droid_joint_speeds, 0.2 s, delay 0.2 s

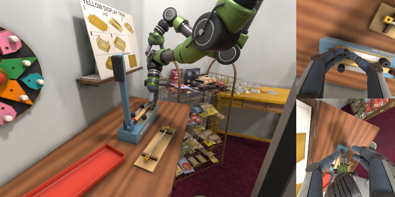R joints 10 7 118 22 -91 151, 527 -255 293, 0 0 -100, -90 -44 0, 30, tips 0 -24 146, 12 23 147, -12 23 147. L joints -42 31 48 -24 -107 -40, 485 -94 86, 2 -5 -100, -14 99 -5, 13, tips 0 17 145, 12 -13 145, -12 -14 146. Torso joints 826. Base. Camera 272 569 382, 31 -88 -35, -94 -34 2

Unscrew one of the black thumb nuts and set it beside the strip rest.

[0.00, 0.00, 0.00, 0.00, 0.00, 0.00, 0.76, 0.000, 0.000, 0.000, 0.000, 0.000, 0.000, 0.000, 0.000, 0.000, 0.20, 0.00, -0.02, 1.18, 0.05, 1.91, 1.00, 0.000, 0.000, 0.000, 0.000, 0.000, 0.000, 0.000, 0.000, 0.000, 0.000, 0.000, 0.000, 0.00]
